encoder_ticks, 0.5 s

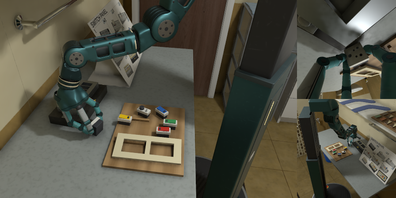R joints -62 28 57 5 -64 -158, 243 419 30, -41 -9 -91, -66 -66 37, 30, tips 0 -9 153, 45 26 153, -8 5 153. Torso joints 796. Base. Camera -264 747 572, 51 -63 -59, -77 -64 2
1345,2362,2699,2100,1324,251,30,0,-9,153,45,26,153,-8,5,153,796,0,0,2048

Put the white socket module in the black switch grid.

1248,2244,2920,1886,1344,350,15,0,-3,150,26,15,150,-3,2,150,796,0,0,2048
